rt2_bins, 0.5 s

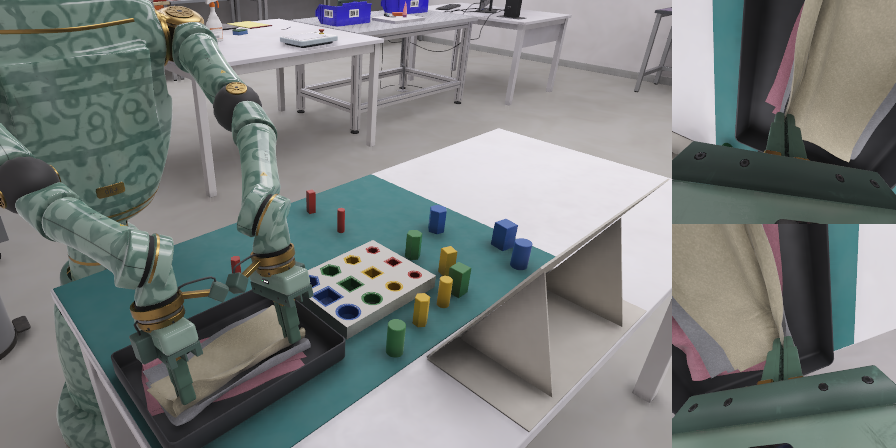R 677 -107 792, 27 1 -96, 96 0 27, 2. L 680 83 795, 28 0 -96, -96 0 -28, 2. Base. Camera 1206 -292 1367, -65 58 -49, 66 75 1

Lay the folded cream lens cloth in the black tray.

0 131 128 128 127 122 128 215 131 128 128 127 122 128 222 128 128 128
